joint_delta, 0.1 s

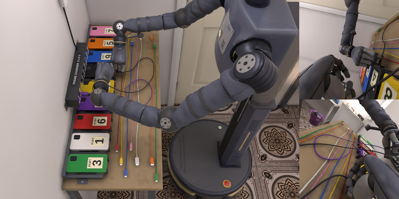R joints 29 21 -22 64 80 -81 -90, 532 -148 22, 4 25 -97, -4 97 25, 0, tips 18 41 107, 19 53 108, 7 45 62, -10 44 56, -22 42 51. L joints 44 9 -44 51 115 -60 -131, 606 -71 122, 41 -67 -62, 47 73 -49, 1, tips 17 -35 107, 18 -59 108, 6 -43 74, -10 -40 66, -21 -39 59. Torso joints 820. Base. Camera 368 805 1144, 2 -58 -82, -100 -3 0

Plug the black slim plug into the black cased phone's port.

R511496498485498501495500t502513491i503488492m500500501r500500500l500500500 L502497501492501497497501t500501500i500500501m500500500r500500499l500500499 B500500500
